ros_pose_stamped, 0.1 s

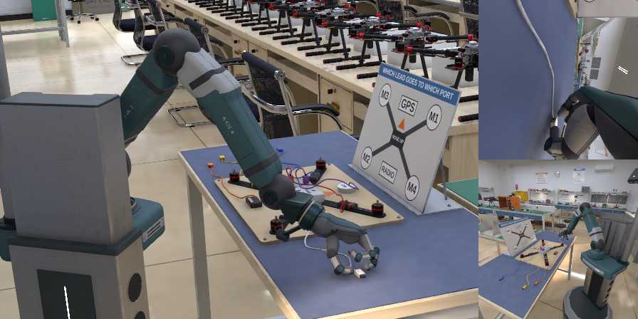R -18 -603 7, -57 -48 -67, 62 -78 3, 13, tips 17 27 106, 18 67 108, 7 44 74. Base. Camera -1417 -894 705, 89 34 -30, 34 -94 -6
pose: {position: {x: -0.0179, y: -0.6033, z: 0.0067}, orientation: {x: 0.865, y: 0.296, z: -0.378, w: 0.146}}
gripper: {position: 0.0129}
thumb: {thumb_x: 0.0173, thumb_y: 0.0272, thumb_z: 0.1064}
index: {index_x: 0.0176, index_y: 0.0666, index_z: 0.1080}
middle: {middle_x: 0.0066, middle_y: 0.0437, middle_z: 0.0737}
base: {forward: 0.0000, left: 0.0000, turn_left: 0.000}

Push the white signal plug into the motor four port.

pose: {position: {x: -0.0180, y: -0.6033, z: -0.0013}, orientation: {x: 0.865, y: 0.295, z: -0.379, w: 0.146}}
gripper: {position: 0.0126}
thumb: {thumb_x: 0.0173, thumb_y: 0.0271, thumb_z: 0.1064}
index: {index_x: 0.0167, index_y: 0.0668, index_z: 0.1078}
middle: {middle_x: 0.0066, middle_y: 0.0436, middle_z: 0.0732}
